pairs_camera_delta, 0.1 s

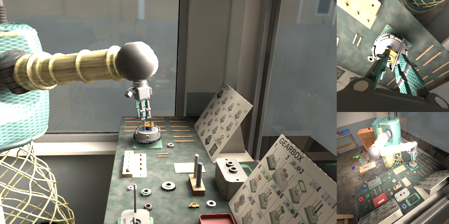R -118 12 1425, 9 92 38, -43 -31 85, 26. Base. Camera 640, 3 -94 -33

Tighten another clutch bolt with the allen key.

position x=-1 y=+7 z=+2 rotation rx=+0.0 ry=-0.1 rz=+0.0 | base forward=+0 left=+0 turn_left=+0.0
